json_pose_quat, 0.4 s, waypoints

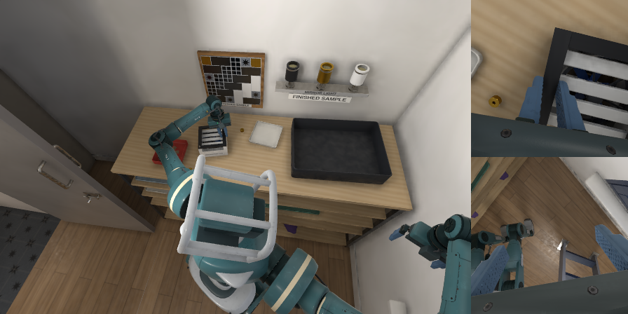R 362 -441 283, 0 0 -100, 0 -100 0, 110. L 421 435 99, -1 -16 -99, -71 70 -10, 18. Base. Camera -67 -175 1055, 37 41 -84, 66 -75 -7
{"right": {"position": [0.362, -0.441, 0.283], "rotation": [0.000, 1.000, -0.001, 0.000], "gripper": 0.110}, "left": {"position": [0.421, 0.435, 0.099], "rotation": [0.036, 0.384, -0.920, 0.072], "gripper": 0.018}, "base": [0.000, 0.000, 0.000]}

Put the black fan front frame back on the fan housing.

{"right": {"position": [0.361, -0.441, 0.283]}, "left": {"position": [0.421, 0.435, 0.096], "gripper": 0.000}}
